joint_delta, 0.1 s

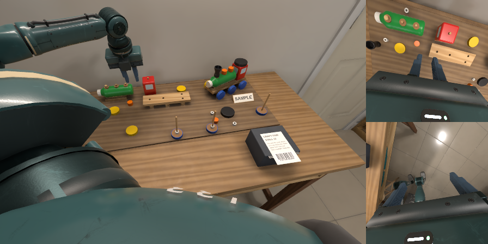R joints 79 65 -69 116 90 -102 50, 402 -289 211, 1 -1 -100, 1 -100 1, 110. L joints 79 93 -83 100 81 -80 59, 383 552 159, 14 14 -98, 77 -64 2, 26. Torso joints 403. Base. Head 40 49. Camera 89 50 529, 51 42 -75, 64 -77 0

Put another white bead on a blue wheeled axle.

L493494512398515511402500 B500500500 E499500
